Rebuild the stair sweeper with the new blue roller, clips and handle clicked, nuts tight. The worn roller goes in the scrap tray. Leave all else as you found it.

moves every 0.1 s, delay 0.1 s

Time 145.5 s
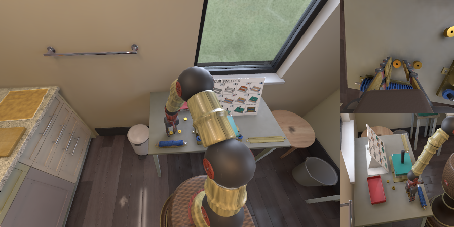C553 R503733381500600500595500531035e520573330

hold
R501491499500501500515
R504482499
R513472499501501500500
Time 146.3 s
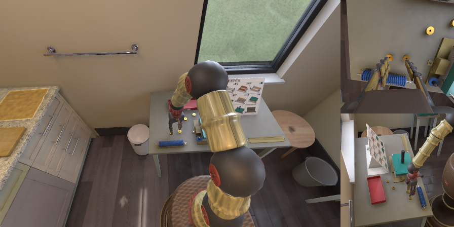C553 R514717382500600501596500527050e530561321

R543467503499503500500
R543467502499503499500
R544468503500503499500
R544468502500503499500
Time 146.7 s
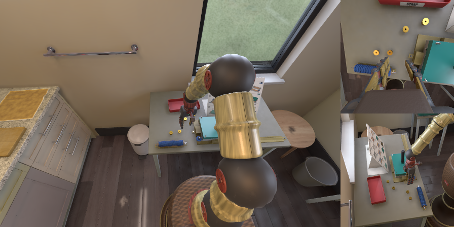C553 R532704384499600500597501523050e539553314

R543467502500503499500
R543467503500503499500
R543468502499503499500
R543467503499503499500
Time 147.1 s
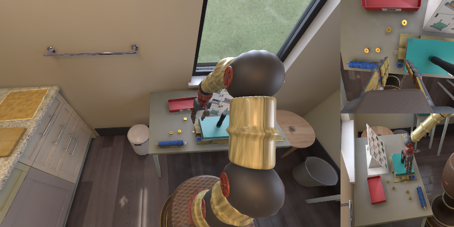C553 R550690385499600501598501518050e547548308

R543467502500503499500
R543467502500503499500
R543468502499503499500
R544472503500503499500
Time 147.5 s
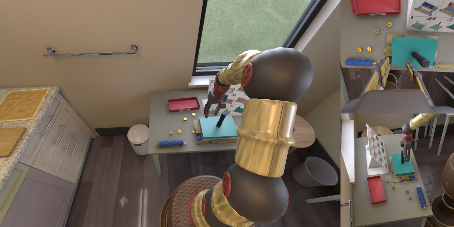C553 R569677386499600500599501514050e553544303

R543480503500503499500
R535494502500503499500
R524508501500503499500
R512514500500503499500
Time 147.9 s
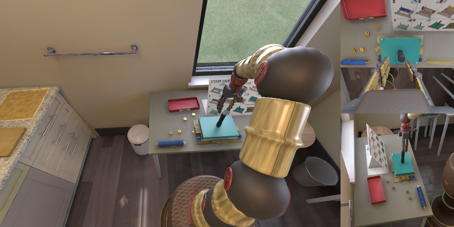C553 R585671388499600500600501509050e558545304

R503511499500503499500
R499505498
hold
hold
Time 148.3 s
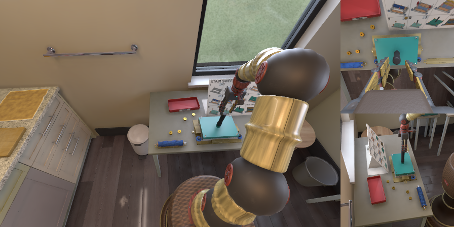C553 R587676388500600500600500506050e559546305

hold
hold
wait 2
R498498499
hold
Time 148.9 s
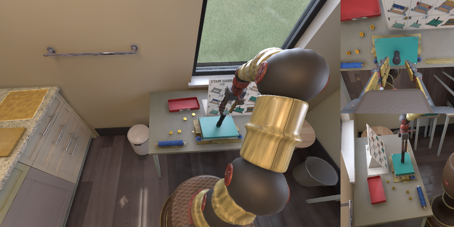C553 R587676388500600500600500506050e559546306

hold
R499498498
hold
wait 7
R499508499
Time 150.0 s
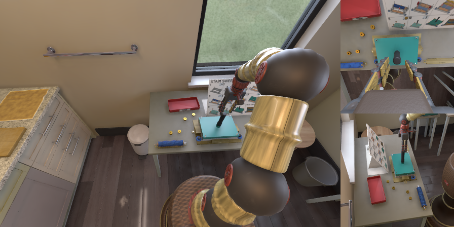C553 R587676388500600500600500506050e559546306

R499518500
R499525500500499500500
R499525499500499500466
R499521498
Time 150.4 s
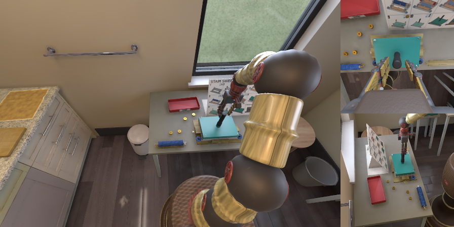C553 R587686388500600499600500507050e560550310

R499512498
R499504498
R499500498
hold
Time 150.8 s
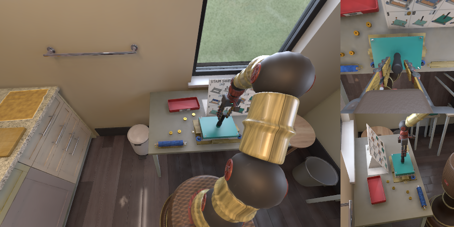C553 R587690388500600500600500507035e561552312

hold
hold
hold
R499490499
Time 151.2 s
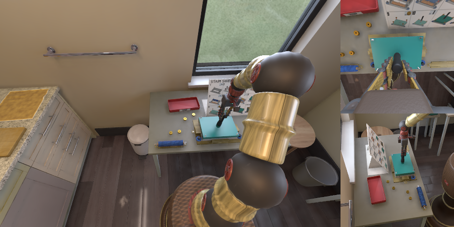C553 R587690388500600500600500507027e561552312

R500481499
R500473499
R500471498
R506470500
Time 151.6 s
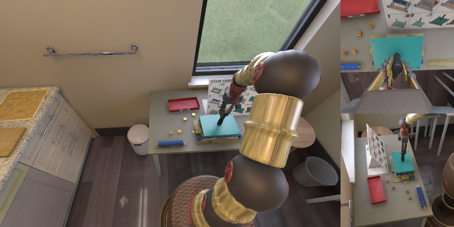C553 R587681388500600500600500507027e560548308

R515474501
R531482505
R545489507
R552494508
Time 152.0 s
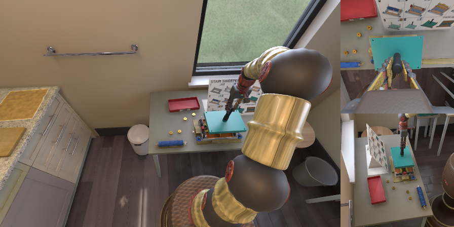C553 R599673390499600499600501507027e565548308

R553495508
R552496506
R551495507501501499500
R551495507
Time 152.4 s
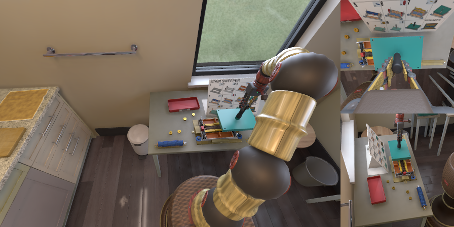C553 R622672394499600500600501506027e575554313

R552497507
R552501508
R551506507
R549512507
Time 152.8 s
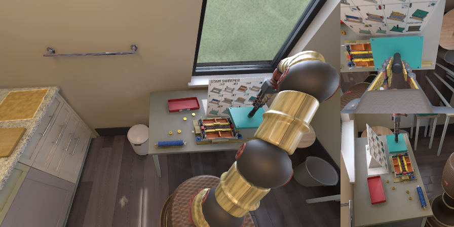C553 R644674397498600500600502506027e588563319

R546519506
R538529505
R531536504
R520537503
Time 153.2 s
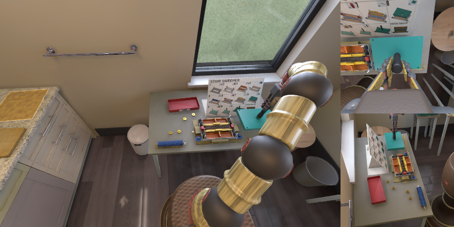C553 R662687400499600500600501506027e599577325

R510533501
R502525500
R499518499
R498511499
